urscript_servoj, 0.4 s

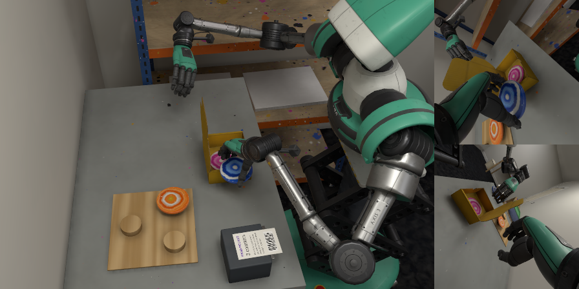R joints 57 52 -29 81 114 -87 -96, 551 -251 174, 36 35 -87, -30 92 24, 32, tips 15 23 124, 21 70 125, 4 70 125, -12 71 122, -27 73 109. L joints 46 44 -44 129 63 -73 -26, 415 43 104, 30 2 -96, -10 100 -1, 90, tips 15 7 124, 21 -98 125, 4 -97 125, -12 -91 121, -27 -92 108. Torso joints 222. Base. Camera 567 885 1068, -8 -70 -71, -99 11 0
servoj([0.9907, 0.9136, -0.5066, 1.4167, 1.9851, -1.5109, -1.6713]) # right
rq_move(170) # right
set_thumb([0.015, 0.023, 0.124]) # right
set_index([0.021, 0.070, 0.125]) # right
set_middle([0.004, 0.070, 0.125]) # right
set_ring([-0.012, 0.071, 0.122]) # right
set_little([-0.027, 0.073, 0.109]) # right
servoj([0.8032, 0.7667, -0.7644, 2.2578, 1.0926, -1.2791, -0.4483]) # left
rq_move(17) # left
set_thumb([0.015, 0.007, 0.124]) # left
set_index([0.021, -0.098, 0.125]) # left
set_middle([0.004, -0.097, 0.125]) # left
set_ring([-0.012, -0.091, 0.121]) # left
set_little([-0.027, -0.092, 0.108]) # left
set_torso([0.222])
set_base([0.000, 0.000, 0.0000])

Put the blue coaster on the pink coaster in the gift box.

set_thumb([0.015, 0.022, 0.124]) # right
set_index([0.021, 0.070, 0.126]) # right
set_ring([-0.012, 0.072, 0.122]) # right
servoj([0.9270, 0.4640, -0.9381, 2.0980, 0.9469, -1.3339, -0.3809]) # left
rq_move(56) # left
set_thumb([0.015, -0.011, 0.127]) # left
set_index([0.021, -0.085, 0.127]) # left
set_middle([0.004, -0.091, 0.125]) # left
set_base([0.000, 0.000, 0.0001])
